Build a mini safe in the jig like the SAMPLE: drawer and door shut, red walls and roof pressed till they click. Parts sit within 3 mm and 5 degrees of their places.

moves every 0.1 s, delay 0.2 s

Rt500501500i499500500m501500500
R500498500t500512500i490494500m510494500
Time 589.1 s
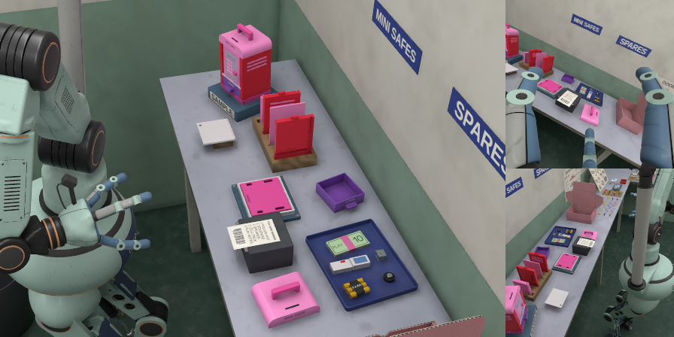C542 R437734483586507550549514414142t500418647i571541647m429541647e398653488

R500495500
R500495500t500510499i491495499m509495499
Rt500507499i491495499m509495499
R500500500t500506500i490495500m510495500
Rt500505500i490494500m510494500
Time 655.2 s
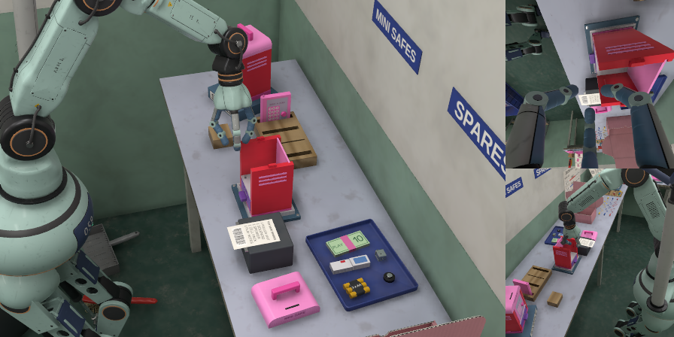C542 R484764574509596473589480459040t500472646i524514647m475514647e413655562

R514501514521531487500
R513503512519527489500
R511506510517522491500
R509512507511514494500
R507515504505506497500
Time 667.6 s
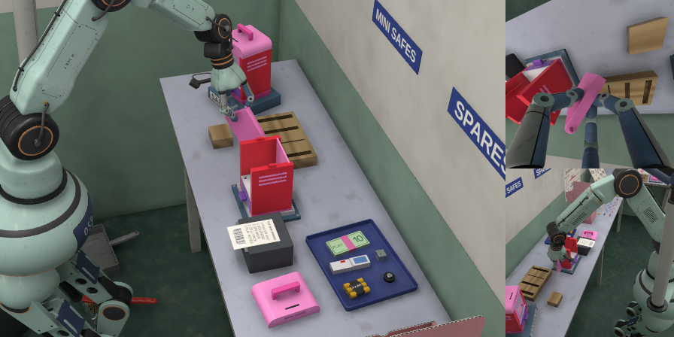C542 R483773612524596485542503591008t500482645i503507644m493507642e415661578

R482497476488463510500
R484497476488463510500
R486498474488463511500
R489498473489463512500
R492498473490463512500
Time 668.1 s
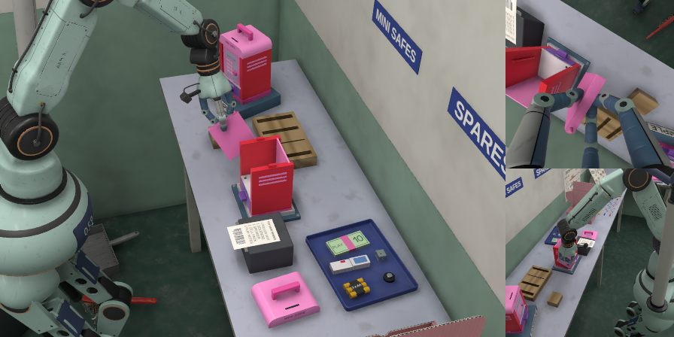C542 R474772600520596479479525595008t500482645i503507644m493507642e410656572

R495497472490463512500
R497498471490463513500
R501498470491463513500
R505498470491464514500
R510498468491464514500
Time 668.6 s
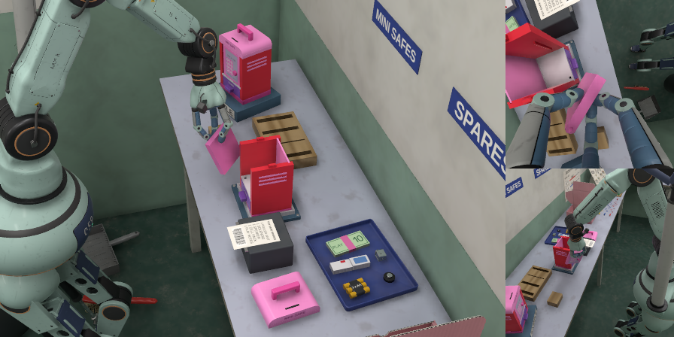C542 R470771583515595473415526545008t500482645i503507644m493507642e407653566

R513498468492464514500
R516500472494468513500
R519502479495475510500
R520504489496485505500
R518504498498494502500
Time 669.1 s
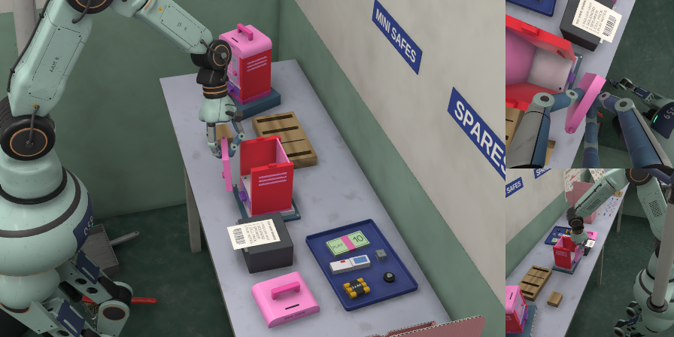C542 R476771567510594467402504482008t500482645i503507644m493507642e410654561

R510503502
hold
hold
hold
hold
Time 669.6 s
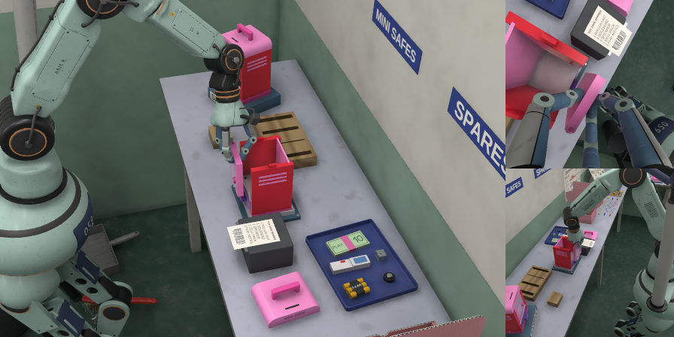C542 R482772566509594466404500473008t500482645i503507644m493507642e416657562

hold
hold
R506501501501497501500
R511503502501496502500
R514503502501497502500
R515502503500498501500
